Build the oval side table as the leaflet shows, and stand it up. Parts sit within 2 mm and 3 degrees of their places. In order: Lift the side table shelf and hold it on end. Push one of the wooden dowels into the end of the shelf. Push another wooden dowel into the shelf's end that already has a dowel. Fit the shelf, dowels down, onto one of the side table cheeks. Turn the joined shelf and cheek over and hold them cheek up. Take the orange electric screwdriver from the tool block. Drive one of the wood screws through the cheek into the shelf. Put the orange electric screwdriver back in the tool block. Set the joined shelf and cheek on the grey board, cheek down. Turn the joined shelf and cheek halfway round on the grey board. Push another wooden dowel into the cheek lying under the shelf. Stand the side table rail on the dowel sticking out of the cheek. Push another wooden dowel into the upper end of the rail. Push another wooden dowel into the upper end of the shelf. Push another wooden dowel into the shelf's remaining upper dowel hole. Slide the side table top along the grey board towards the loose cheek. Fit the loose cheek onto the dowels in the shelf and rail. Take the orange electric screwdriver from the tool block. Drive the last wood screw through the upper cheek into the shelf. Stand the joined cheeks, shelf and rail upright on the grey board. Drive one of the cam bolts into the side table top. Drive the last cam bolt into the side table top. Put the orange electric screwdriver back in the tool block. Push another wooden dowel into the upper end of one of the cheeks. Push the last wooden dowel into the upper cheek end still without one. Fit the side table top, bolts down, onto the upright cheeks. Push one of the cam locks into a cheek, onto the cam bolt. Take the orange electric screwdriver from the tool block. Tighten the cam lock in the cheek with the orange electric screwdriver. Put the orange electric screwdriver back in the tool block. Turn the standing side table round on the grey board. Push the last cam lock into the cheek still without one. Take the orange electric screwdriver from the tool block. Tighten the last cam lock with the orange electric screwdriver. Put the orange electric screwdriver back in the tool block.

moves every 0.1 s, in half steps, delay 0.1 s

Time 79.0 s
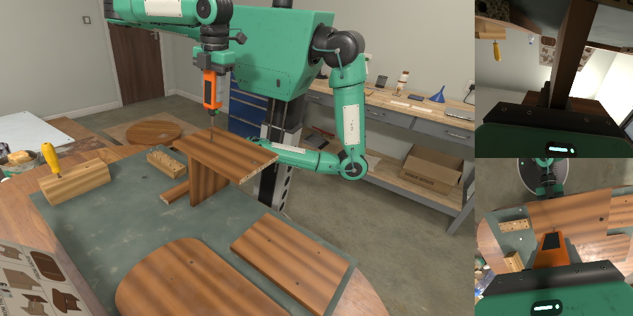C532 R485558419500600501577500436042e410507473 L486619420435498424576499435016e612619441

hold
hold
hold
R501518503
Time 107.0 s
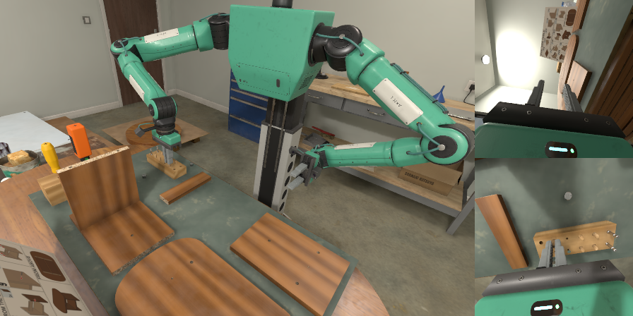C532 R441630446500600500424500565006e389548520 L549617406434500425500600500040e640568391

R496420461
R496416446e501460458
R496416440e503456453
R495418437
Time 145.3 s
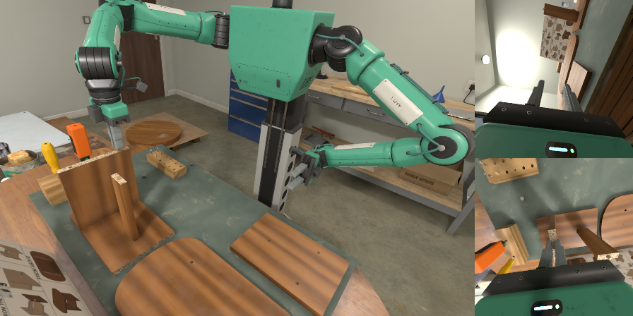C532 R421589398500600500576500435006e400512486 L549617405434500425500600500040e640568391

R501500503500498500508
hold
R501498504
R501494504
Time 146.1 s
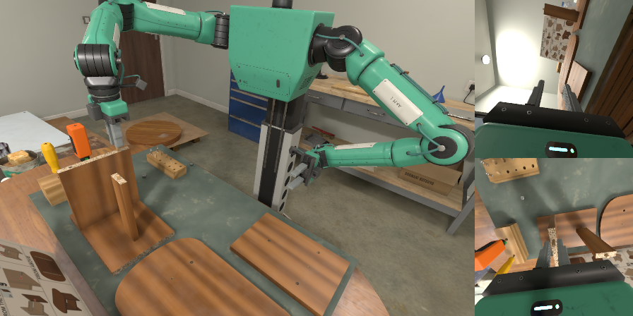C532 R421585397500600500576500435014e400510487 L549617405434500425500600500040e640568391

R501482504
hold
hold
R499500502500502500486
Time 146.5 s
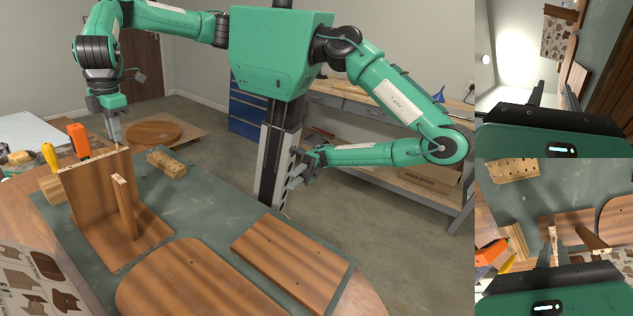C532 R421583398500600500576500435014e400509487 L549617406434500425500600500040e640568391

hold
hold
hold
hold
R499506504
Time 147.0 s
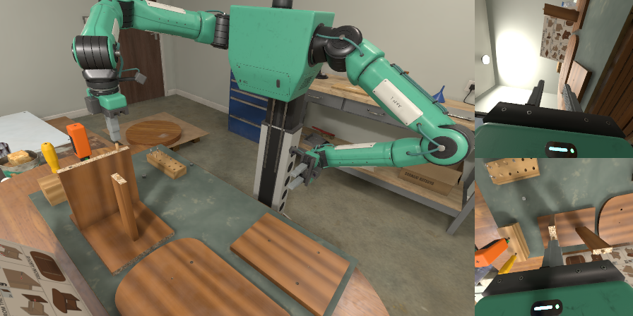C532 R421583397500600500576500435000e400509487 L549617406434500425500600500040e640568391

R499516502
R499520502
R501520503
R501522504
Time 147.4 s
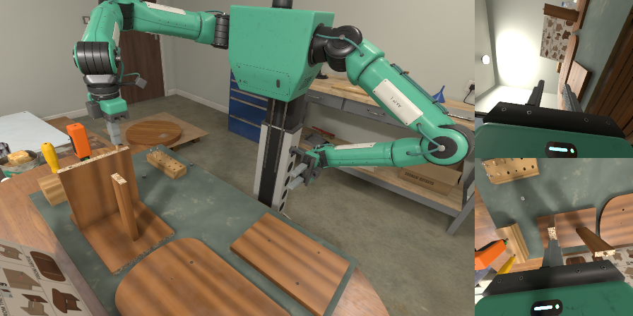C532 R421587397500600500576500435000e400511487 L549617406434500425500600500040e640568391

R501530504
R498534506
R498536506
R499540504e502516492
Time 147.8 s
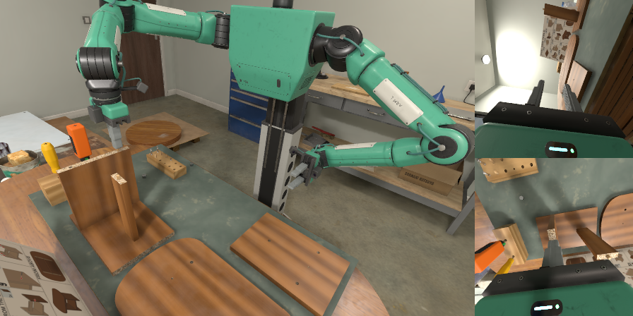C532 R421590397500600499576500435000e400513486 L550617406434500425500600500040e640568391

R499542504e502516492
Re502518492
R498544506
R498544506
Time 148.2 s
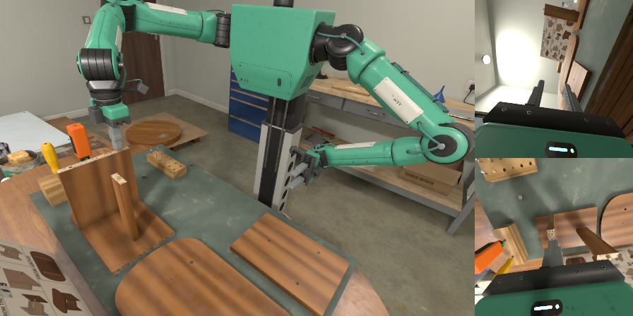C532 R421590397500600499576500435000e400513485 L550617406434500425500600500040e640568391

hold
hold
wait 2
R499540508
R499522508
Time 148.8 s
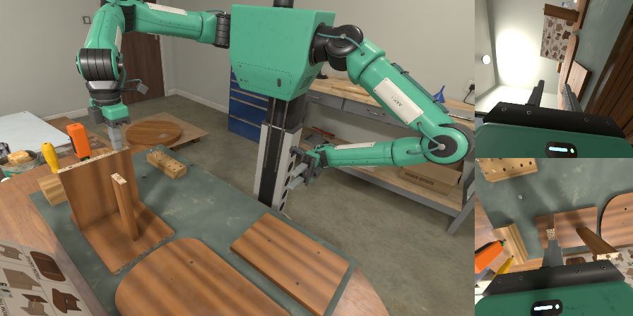C532 R420590397499600499576500435000e400512486 L550617406434500425500600500040e640568391

R501500511
R505474531
R512456554
R519480579
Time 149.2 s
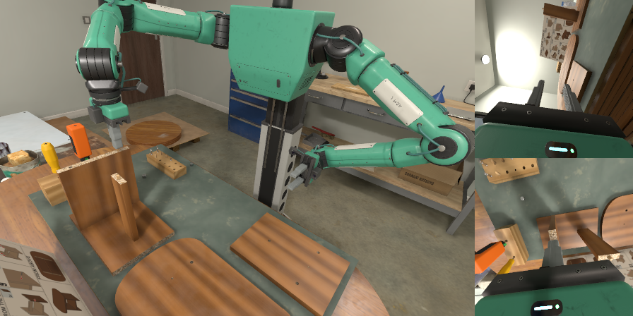C532 R421585402500600500576500435000e397509491 L549617405434500425500600500040e640568391

R522524595500498500510
R518554594500500500507e473514559
R518564590500500500505e477518553
R518566588e480522550
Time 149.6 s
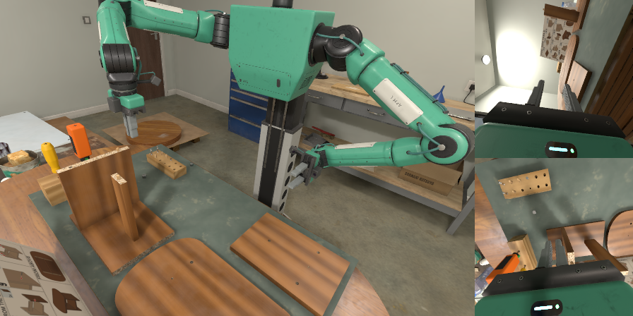C532 R425593420500600499576500435004e391511505 L549617406434500425500600500040e640568391

R518564588501500498510
R520564588
R520564588
R519566586
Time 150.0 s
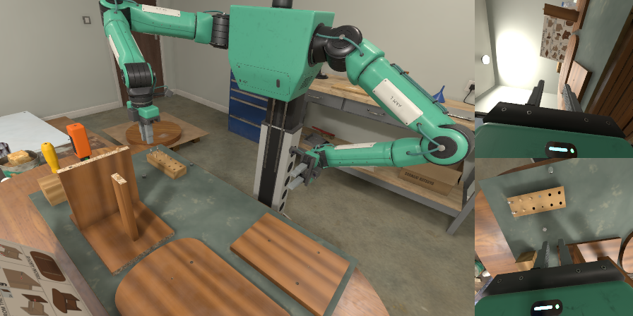C532 R430609441500600500576500435020e387517516 L549617406434500425500600500040e640568391

R519566584e492530537
R517568579e493528534
R515566570
R512556554
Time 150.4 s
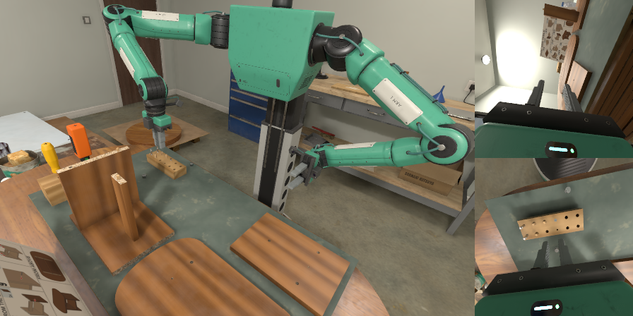C532 R433625458500600500576500435020e386524525 L549617406434500425500600500040e640568391

R508540534
R505522516
hold
hold
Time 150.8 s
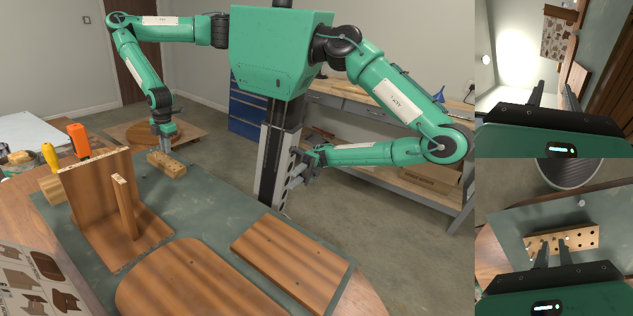C532 R434630463500600500576500435020e385528526 L549617406434500425500600500040e640568391

R499498502
R499500502
R500510500499500502500
R500522500
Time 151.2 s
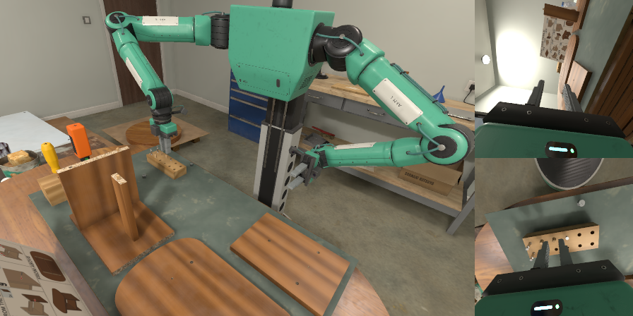C532 R434631463500600500576500435020e385528526 L549617406434500425500600500040e640568391

R500524500
R502520501500502500500
R501512503
hold
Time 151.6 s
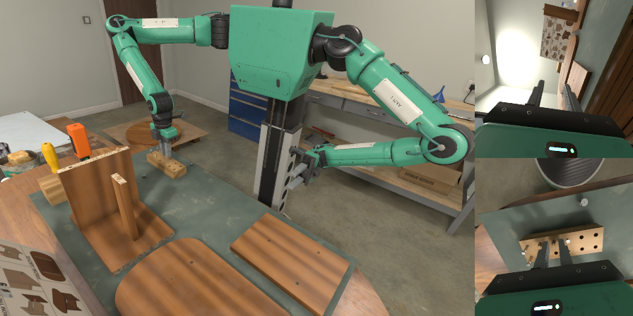C532 R434636462500600500576500435020e386531524 L549617406434500425500600500040e640568391

hold
R501498503500500500480
hold
hold
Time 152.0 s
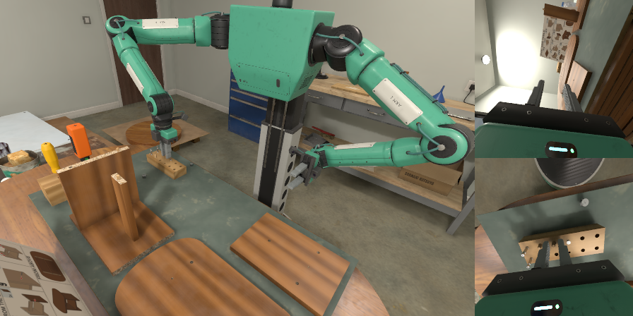C532 R434636462500600500576500434007e386531524 L549617406434500425500600500040e640568391

hold
R500496500
R500478500
R501456498
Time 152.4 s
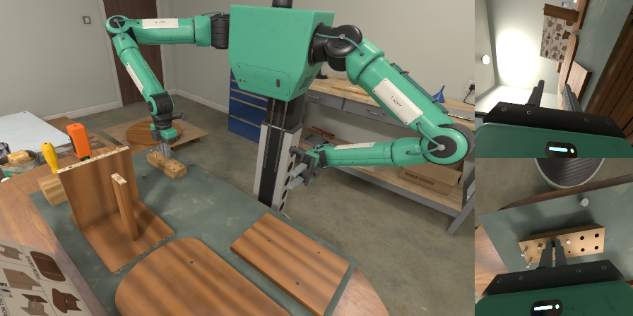C532 R434633462500600500576500434006e386530525 L549617406434500425500600500040e640568391

R493444481
R484440459e501462484 Le502500501
R476442436e505460464
R469444419
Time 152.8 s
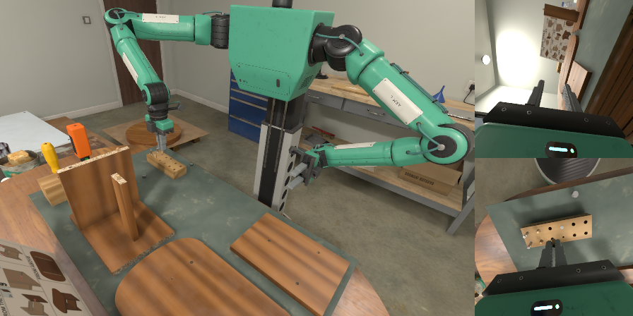C532 R431621453500600500576500434006e386522522 L549617406434500425500600500040e640568391

R467444414
R467442414
R467442418
R467442418
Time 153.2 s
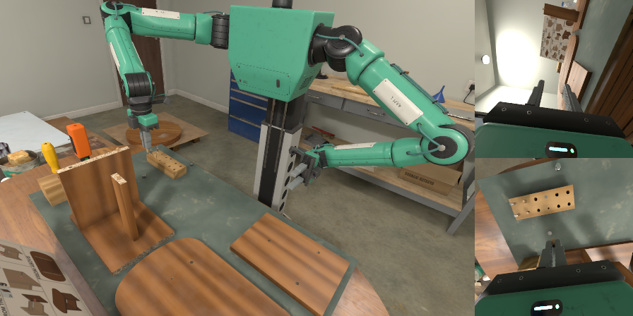C532 R423609434500600500575500434006e388517512 L549617405434500425500600500040e640568391

R468444416
R467444414e521480442
R467442414e523480440
R468442416e525484441
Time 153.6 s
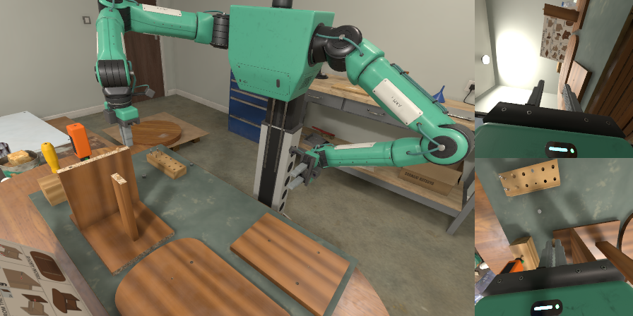C532 R415595412500600500575500434006e392513501 L549617405434500424500600500040e640568391

R467444418e529490436
R466442416e533490435
R466444416
R465450413
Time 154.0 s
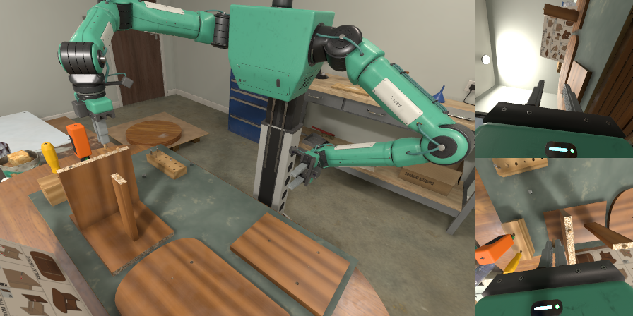C532 R409584395500600500575500434006e399510487 L549617406434500424500600500040e640568392

R465466411
R466482416
R474502437
R484514459
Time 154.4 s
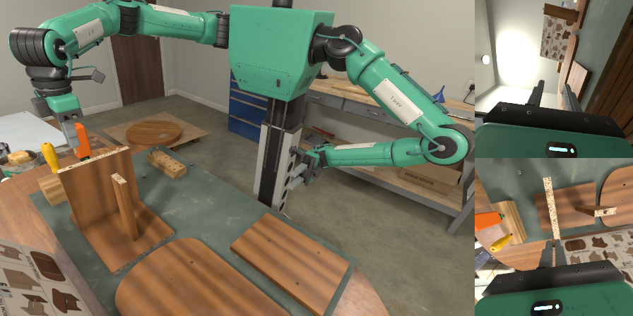C532 R401580376500600501575500434006e411514470 L549617405434500424500600500040e640568392

R490514484
hold
hold
hold
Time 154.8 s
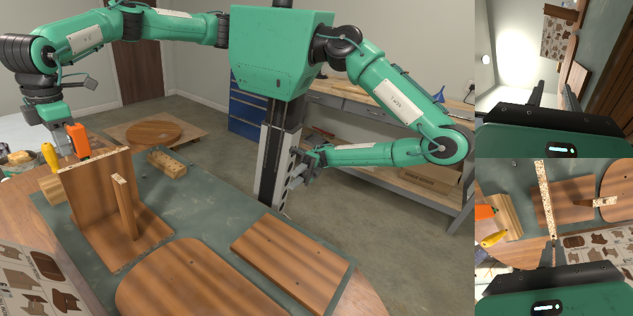C532 R400581375499600500575500434006e413516468 L549617406434500425500600500040e640568392

R503504505500498500500
R503510505501498498500
R500516506
R501518504
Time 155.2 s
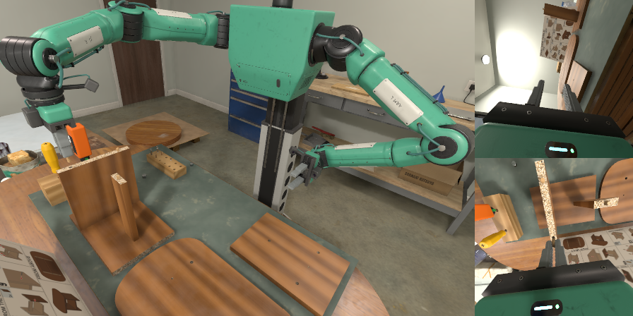C532 R401584375500600500576500435006e413517468 L549617405434500425500600500040e640568392

R499518504
R497514501
R497512501
R501512504
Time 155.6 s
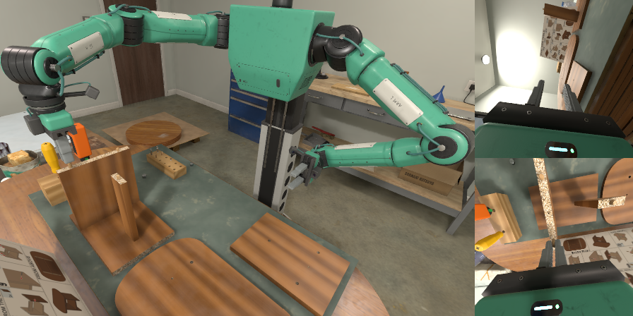C532 R400587375500600500576500435006e414519467 L549617406434500425500600500040e640568392

R501510504
hold
hold
hold
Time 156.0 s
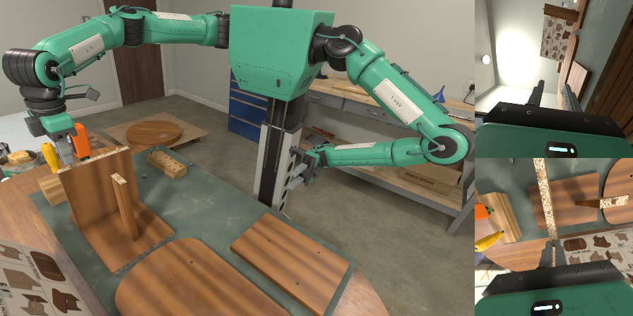C532 R400588375500600500576500435006e414520467 L549617406434500425500600500040e640568391

hold
hold
R503502503498500499510
R503502503498500499508
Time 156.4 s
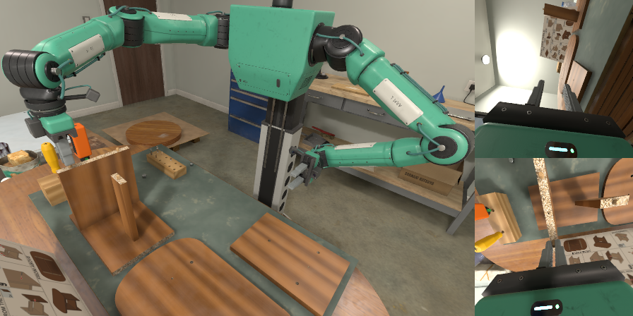C532 R400589375500600500576500435016e414520467 L549617405434500425500600500040e640568392

R501498504
hold
hold
R501486504
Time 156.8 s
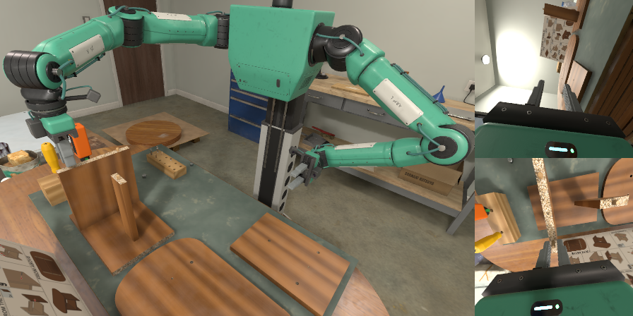C532 R401588375500600500576500435014e413520467 L549617405434500425500600500040e640568392

R501476504
R501472504
R501474504
R499482504
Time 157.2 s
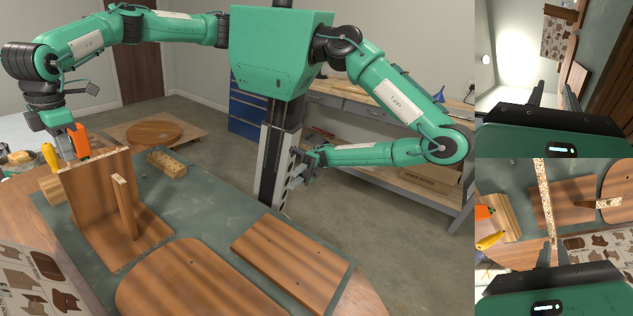C532 R401584375500600500576500435014e413517468 L549617405434500425500600500040e640568392

hold
hold
R501498504500500500486
R501498504
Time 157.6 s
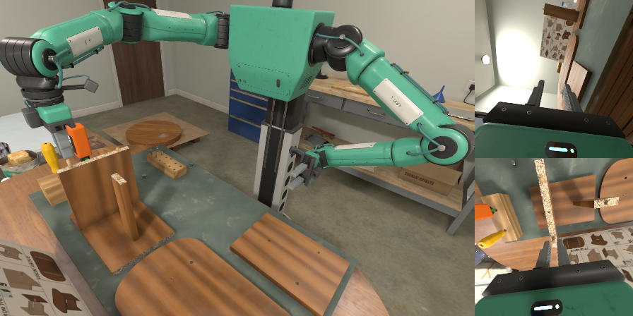C532 R401583375500600500576500435000e413517468 L549617405434500425500600500040e640568392

hold
hold
hold
R499506504
R499516504
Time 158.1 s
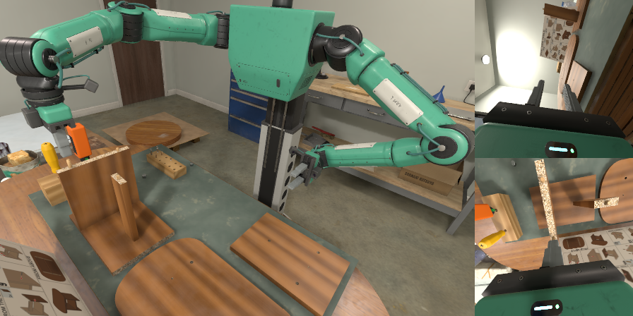C532 R401583375500600500576500435000e413517468 L549617405434500425500600500040e640568392

R501520503
R501520503
R501522504
R501528504
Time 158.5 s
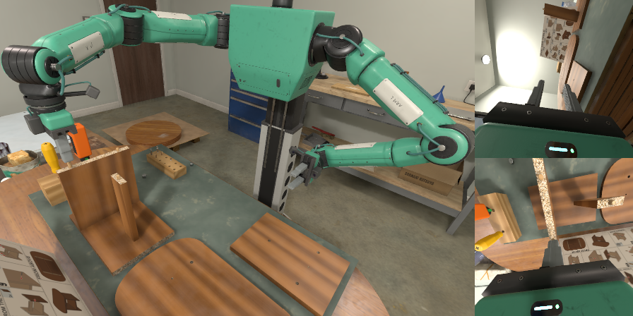C532 R401587375500600499576500435000e413519467 L549617406434500425500600500040e640568392

R501534504
R501538504
R498540506
R498542506
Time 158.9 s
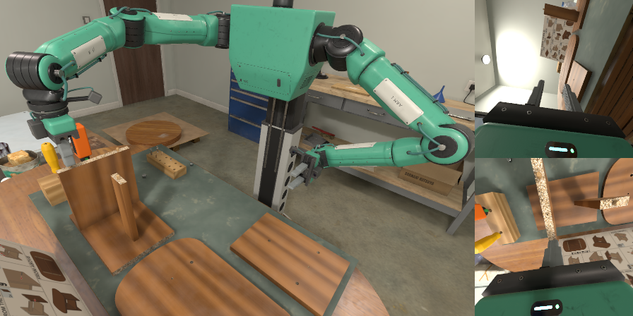C532 R401589375499600499576499435000e414521467 L550617406434500425500600500040e640568391

hold
hold
hold
hold
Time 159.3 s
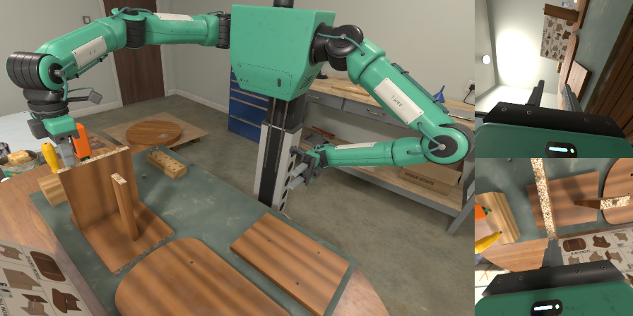C532 R401589375499600499576499435000e414521466 L550617406434500425500600500040e640568391

hold
R498522506
R502502507
R517476518e485470514
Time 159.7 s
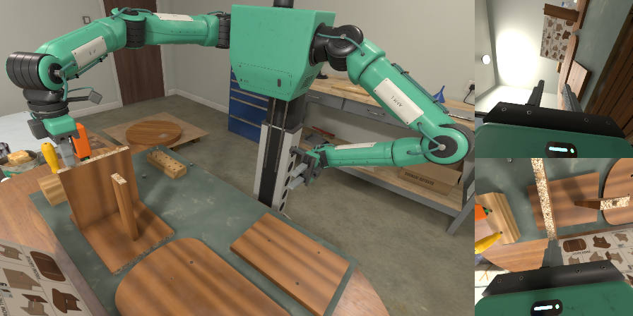C532 R401589375500600500576500435000e414521467 L549618405434500425500600500040e640568391

R538452533
R562438549
R577444560500500500500
R577452560
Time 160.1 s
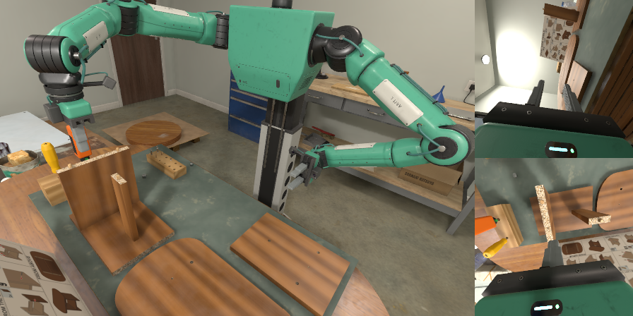C532 R415578385500600499576500435000e407510477 L550617406434500425500600500040e640568392

R576458558
R577458556
R576456558
R574456557e497460522
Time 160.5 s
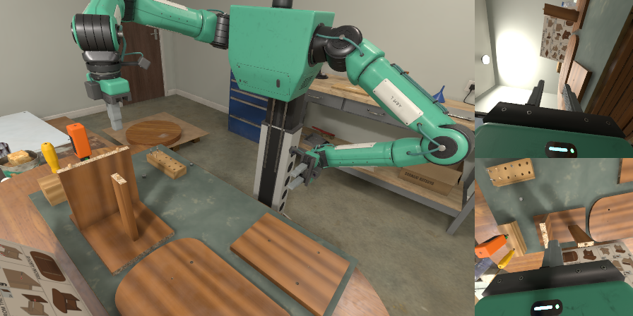C532 R430570396500600500576500435000e403502485 L549617405434500425500600500040e640568391

R571458554e501464517
R556466541
R537478529
R517490514
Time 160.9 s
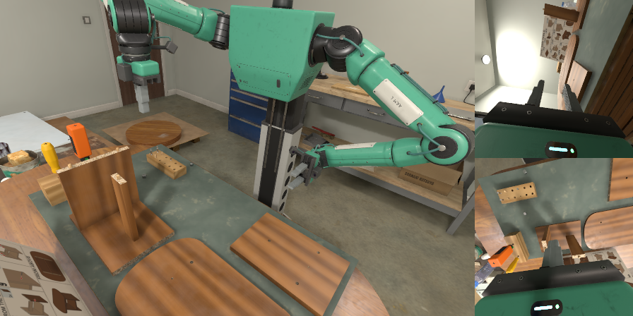C532 R442563404500600500576500435000e403496489 L549617406434500425500600500040e640568391

R505496506
hold
hold
hold
B502506507
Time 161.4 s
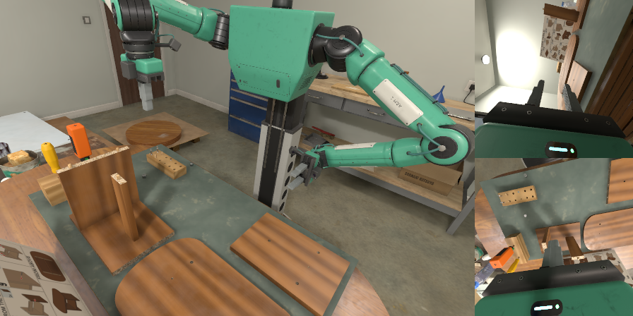C532 R443563405501600500576500435000e403495489 L549617405434500425500600500040e640568391

B505518519
B508530532
R513500492501500503500 B510541544
B512550554
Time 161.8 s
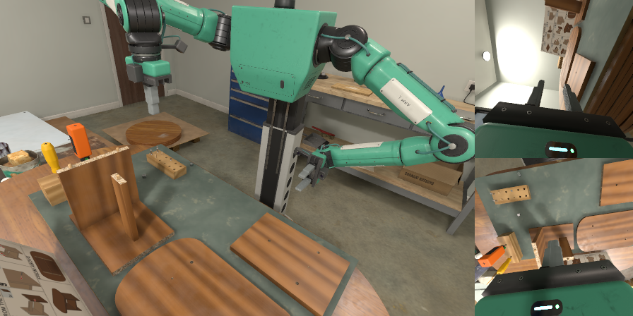C532 R460563387501600500581499442000e414495466 L566617397442500419500600500040e659568391

L506500500500500500500 B513557561
L503498505 B514560565
B513560566
B513558564
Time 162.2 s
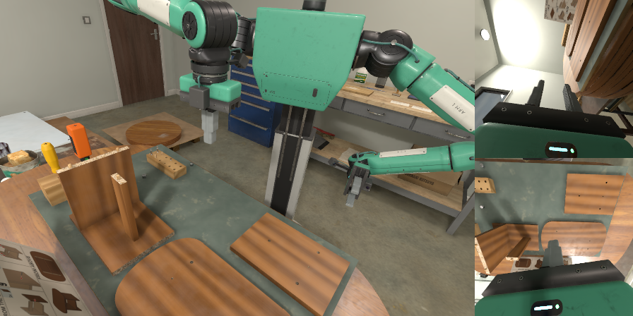C532 R500563357500600500590500457000e443495422 L602617385456500410500600500040e699568396

B512555560
B511548552
B510539542
B507527530
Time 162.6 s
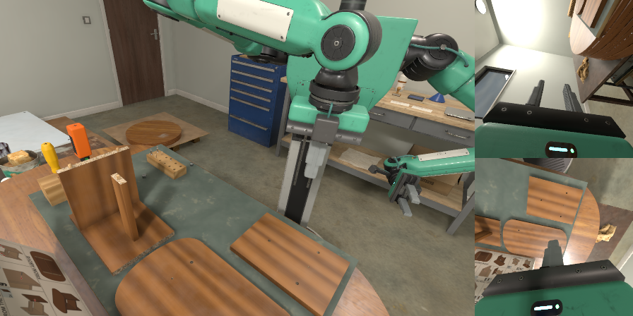C532 R545563334500600500596500473000e474495391 L641618380472500404500600500040e731569406

B504515517
hold
hold
hold
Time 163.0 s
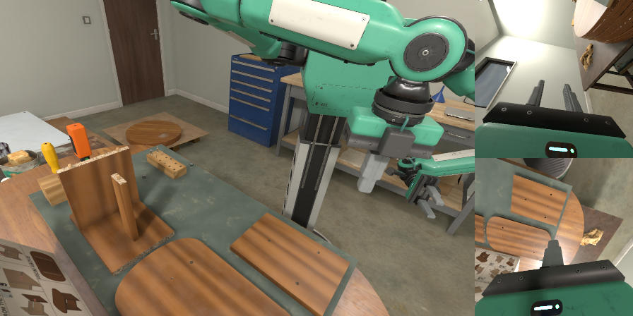C532 R554563330500600500597500477000e480495386 L649617380476500403500600500040e736569409

hold
hold
hold
hold
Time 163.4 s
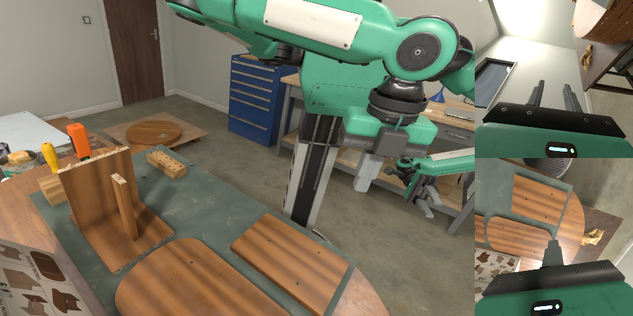C532 R555563330500600500597500477000e481495386 L649617379477500403500600500040e736568409

hold
R495498503
hold
R492506499500502500510 L489502503500502500500
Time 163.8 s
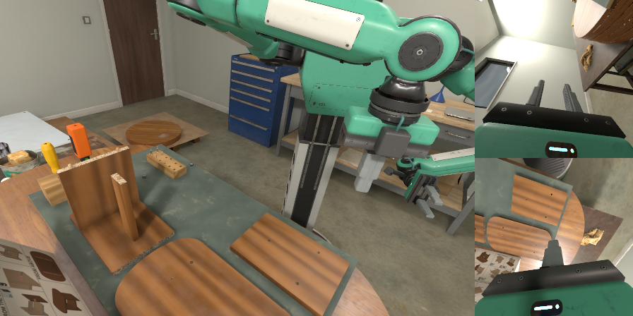C532 R555563330500600500597500477000e481495386 L649617379477500403500600500040e736568409

R473520491497504501508 L467508504500506500500
R454536481496506501505 L439516506500510500500
R437550474495510503500 L412524507500514500500e447554468
R428558469495512503511 L397530507500518500500e434560462
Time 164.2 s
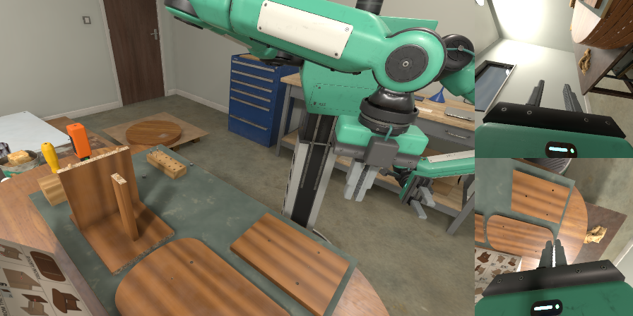C532 R546570325499600498596501472014e477499387 L637621380470500405500600500040e729577405

R423562465493512502500 L391532507500518500500e429560465
R421562464492512504511 L390532509500518500497e428558471
R422562467492514504500 L391532512500520500497e427552472
R422564467492514504510 L393534512500520500500e424546474
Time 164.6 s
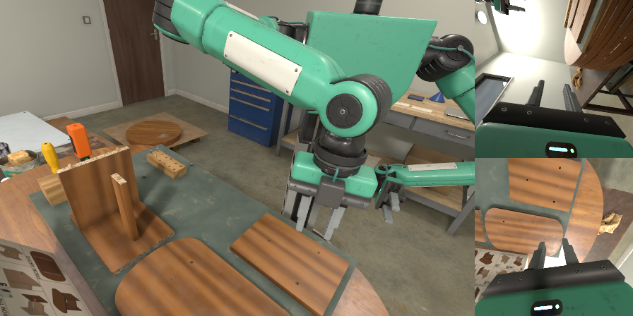C532 R529585317496600493593501463036e471507389 L613629381457500410500600500037e713590398

R423564465492512504500 L392532510500518500500e422542475
R423562465493512502510 L392532510500518500500e421538477
R423564465493514502500 L392532510500520500500e423534480
R424562463492514504510 L396532509501520498500e424528482
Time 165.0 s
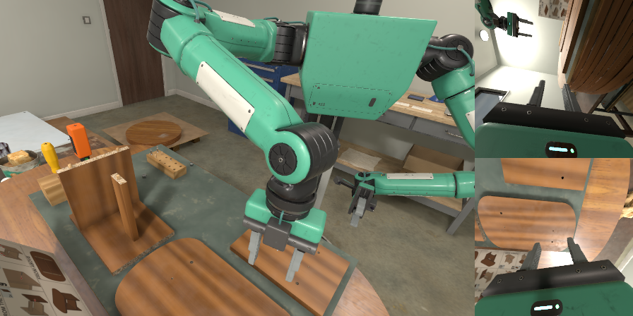C532 R514598310494599490589501455056e468515390 L592635383446499416500600500037e696599393

R423562465492512504500 L400530510501518498500e425524485
R423562465492512504511 L415526509500516500500e432518489
R425562466492514504500 L437520507502512501500e450512492
R426562464492514504510 L460512506502508501500
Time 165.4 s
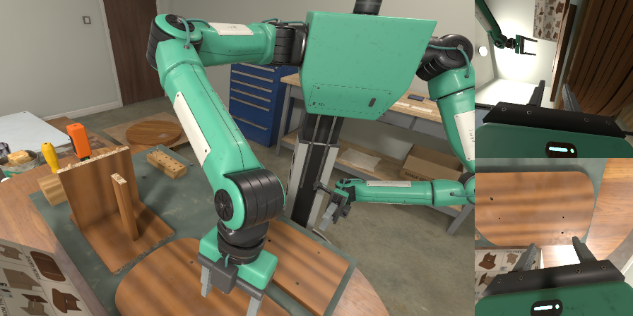C532 R494614300489598485583501445077e468524389 L570642384436500424500600500037e681603391

R426562464492512504500 L484504503
R429560465492512504508
R437554467494510505500 L501498503
R443546474495510503505
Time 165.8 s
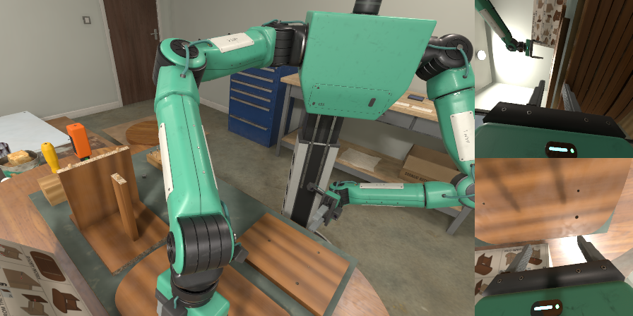C532 R479626293486597483579501438095e472535387 L567643384434500425500600500037e679604391

R457536478495508503500
R469524486495506503500
R489510494
hold
